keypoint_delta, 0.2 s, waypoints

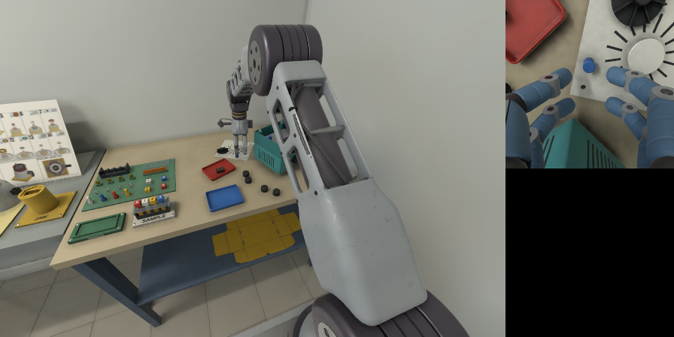R -54 454 708, 0 100 0, -7 0 100, 34, tips 18 -25 147, 18 25 147, -18 25 147, -18 -25 147. Base. Head -19 39. Camera 502, 0 63 78, 100 0 0

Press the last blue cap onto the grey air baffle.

R500500500501499496500499505t500500500i500500499m500500500r500500500
